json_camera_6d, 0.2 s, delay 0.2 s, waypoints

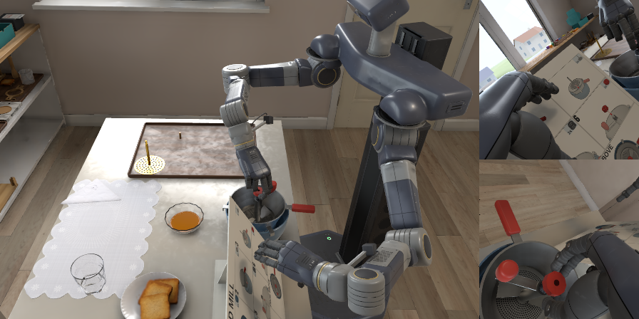R 56 88 1220, -1 79 61, 52 53 -67, 35, tips 15 22 124, 24 72 126, 7 72 125, -10 41 65, -21 40 59. L 102 245 953, -30 44 85, 69 71 -12, 96, tips 15 12 123, 21 -106 124, 4 -106 125, -13 -107 122, -28 -104 102. Base. Camera 992, 2 -80 -61
{"right": {"position": [0.056, 0.088, 1.220], "rotation": [0.852, -0.313, 0.420, 0.523, 0.525, -0.671], "gripper": 0.035, "thumb": [0.015, 0.022, 0.124], "index": [0.024, 0.072, 0.126], "middle": [0.007, 0.072, 0.125], "ring": [-0.010, 0.041, 0.065], "little": [-0.021, 0.040, 0.059]}, "left": {"position": [0.102, 0.245, 0.953], "rotation": [0.655, -0.552, 0.516, 0.693, 0.710, -0.120], "gripper": 0.096, "thumb": [0.015, 0.012, 0.123], "index": [0.021, -0.106, 0.124], "middle": [0.004, -0.106, 0.125], "ring": [-0.013, -0.107, 0.122], "little": [-0.028, -0.104, 0.102]}, "base": [0.000, 0.000, 0.000]}

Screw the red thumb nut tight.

{"right": {"position": [0.056, 0.089, 1.220], "rotation": [0.558, -0.497, 0.665, 0.830, 0.353, -0.433], "gripper": 0.035, "thumb": [0.015, 0.022, 0.124], "index": [0.024, 0.072, 0.126], "middle": [0.007, 0.071, 0.125], "ring": [-0.010, 0.040, 0.066], "little": [-0.021, 0.039, 0.059]}, "left": {"position": [0.103, 0.245, 0.954], "rotation": [0.654, -0.553, 0.516, 0.694, 0.710, -0.119], "gripper": 0.096, "thumb": [0.015, 0.012, 0.123], "index": [0.021, -0.106, 0.124], "middle": [0.004, -0.106, 0.125], "ring": [-0.013, -0.107, 0.122], "little": [-0.028, -0.104, 0.102]}, "base": [0.000, 0.000, 0.000]}
